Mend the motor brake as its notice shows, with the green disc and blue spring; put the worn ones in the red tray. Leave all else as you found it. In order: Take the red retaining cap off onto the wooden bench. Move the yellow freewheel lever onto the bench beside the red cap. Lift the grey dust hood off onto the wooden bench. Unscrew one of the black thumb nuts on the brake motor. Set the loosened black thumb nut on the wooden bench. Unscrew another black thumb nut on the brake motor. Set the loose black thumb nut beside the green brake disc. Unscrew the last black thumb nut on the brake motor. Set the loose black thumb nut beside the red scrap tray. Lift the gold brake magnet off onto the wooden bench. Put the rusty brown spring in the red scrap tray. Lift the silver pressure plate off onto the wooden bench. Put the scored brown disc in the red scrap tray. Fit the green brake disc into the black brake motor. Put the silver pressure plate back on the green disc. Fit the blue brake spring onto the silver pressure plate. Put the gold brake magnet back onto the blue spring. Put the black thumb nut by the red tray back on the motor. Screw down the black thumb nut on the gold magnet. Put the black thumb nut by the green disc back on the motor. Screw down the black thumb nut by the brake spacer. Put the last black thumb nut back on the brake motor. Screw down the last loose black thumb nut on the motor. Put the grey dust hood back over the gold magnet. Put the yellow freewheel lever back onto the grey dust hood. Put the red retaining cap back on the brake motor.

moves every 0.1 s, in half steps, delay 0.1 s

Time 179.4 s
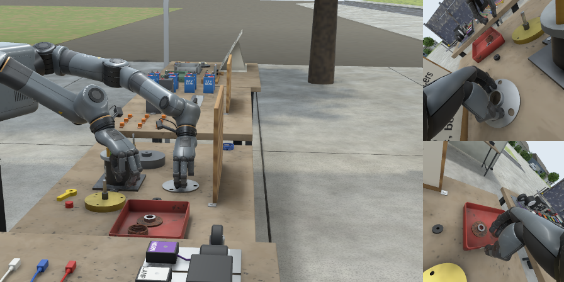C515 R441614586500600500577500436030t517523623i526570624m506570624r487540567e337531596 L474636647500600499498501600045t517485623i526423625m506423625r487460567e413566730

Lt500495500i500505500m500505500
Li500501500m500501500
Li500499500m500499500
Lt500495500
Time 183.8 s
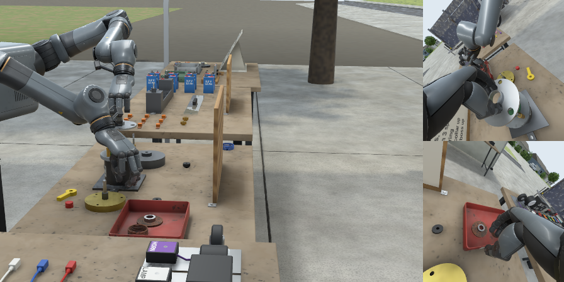C515 R441614586500600500577500436030t517523623i526570624m506570624r487540567e337531596 L426590655500600499496501600032t517475623i526426625m506427624r486458557e409526766

L502520498
L500524498500498500500
L500522500
L498526500
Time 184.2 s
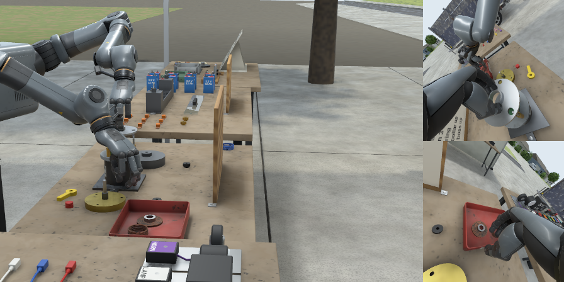C515 R442614586500600500577500436030t517523623i526570624m506570624r487540567e337531596 L426595654500600500494500600032t517475623i526426625m506427624r486458557e410527765

L498528500
L498526500e503504494
L498522500e501500494
L498512500
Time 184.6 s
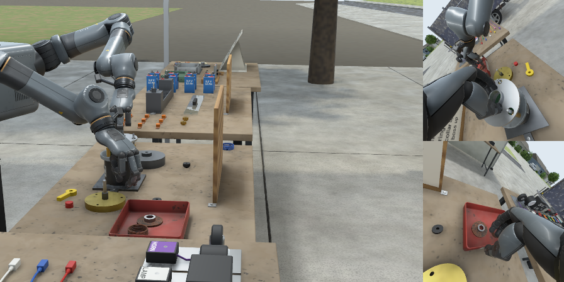C515 R442614586500600500577500436030t517523623i526570624m506570624r487540567e337531596 L426601654500600500494500600032t517475623i526426625m506427624r486458557e411529764

hold
hold
L500502502
L500508502500502500500
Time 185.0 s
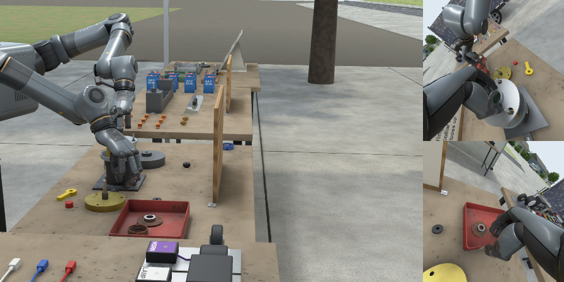C515 R442614586500600500577500436030t517523623i526570624m506570624r487540567e337531596 L426603654500600499494501600032t517475623i526426625m506427624r486458557e411529764

L500510502
L500508500
hold
hold
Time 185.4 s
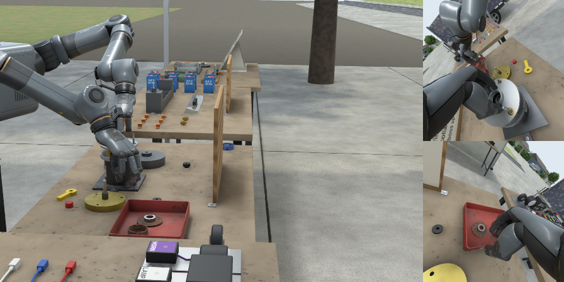C515 R442614586500600500577500436030t517523623i526570624m506570624r487540567e337531596 L426605654500600500495500600032t517475623i526426625m506427624r486458557e411530764

hold
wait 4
L498502500
L500510502
L500516502
